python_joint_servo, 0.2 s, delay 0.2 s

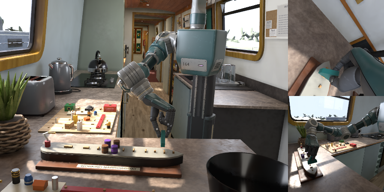R joints 56 3 -44 66 76 -86 -81, 567 136 114, 18 17 -97, -52 85 6, 2, tips 15 34 124, 16 57 126, 7 45 63, -11 43 56, -22 42 51. Torso joints 811. Base. Camera 1282 546 419, -80 -56 -21, -57 82 4
arm.servo_j([0.974, 0.055, -0.772, 1.153, 1.332, -1.509, -1.412])
arm.gripper.move(0.002)
arm.move_thumb(0.015, 0.034, 0.124)
arm.move_index(0.016, 0.057, 0.126)
arm.move_middle(0.007, 0.045, 0.063)
arm.move_ring(-0.011, 0.043, 0.056)
arm.move_little(-0.022, 0.042, 0.051)
torso.move(0.811)
base.move(0.000, 0.000, 0.000)

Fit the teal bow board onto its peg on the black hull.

arm.servo_j([0.967, 0.028, -0.780, 1.098, 1.317, -1.474, -1.450])
arm.gripper.move(0.000)
arm.move_thumb(0.016, 0.044, 0.121)
arm.move_index(0.018, 0.048, 0.123)
arm.move_little(-0.021, 0.041, 0.051)
